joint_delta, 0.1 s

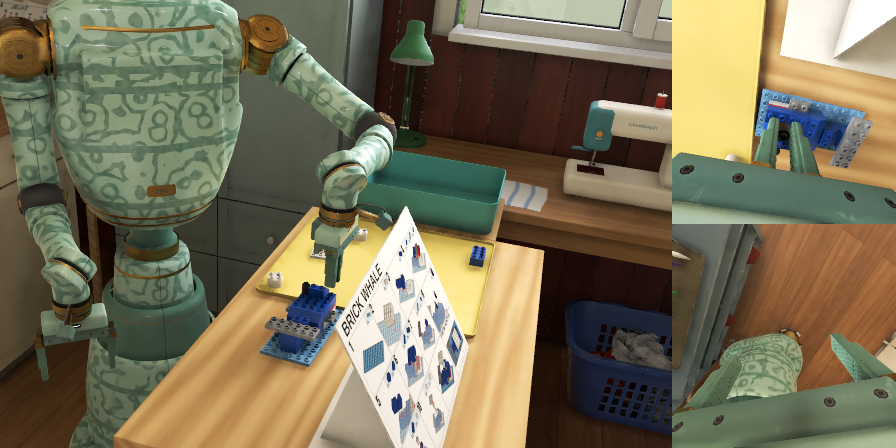R joints 3 -1 -6 96 36 -114 43, 358 -203 713, 0 0 -100, 0 -100 0, 110. L joints 54 43 -57 96 101 -116 129, 478 256 900, 0 -1 -100, 73 -68 0, 14. Torso joints 368. Base. Camera 1562 -251 1579, -82 38 -43, 39 92 7

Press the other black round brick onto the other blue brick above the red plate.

L498500501500497502498486 B500500500
